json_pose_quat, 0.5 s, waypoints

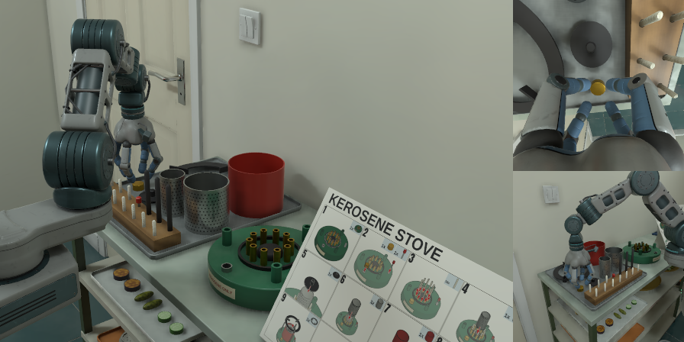R 571 237 53, 0 0 -100, -42 91 0, 44, tips 0 -31 157, 31 0 157, 0 31 157, -31 0 157. Camera -438 -1031 752, 70 59 -40, 65 -76 2
{"arm": {"position": [0.571, 0.237, 0.053], "rotation": [0.000, 0.216, -0.976, 0.002], "gripper": 0.044, "thumb": [0.000, -0.031, 0.157], "index": [0.031, 0.000, 0.157], "middle": [0.000, 0.031, 0.157], "ring": [-0.031, 0.000, 0.157]}}

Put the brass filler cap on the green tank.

{"arm": {"position": [0.573, 0.235, 0.025], "thumb": [0.000, -0.031, 0.158], "index": [0.032, 0.000, 0.157], "middle": [0.000, 0.032, 0.157], "ring": [-0.032, 0.000, 0.157]}}
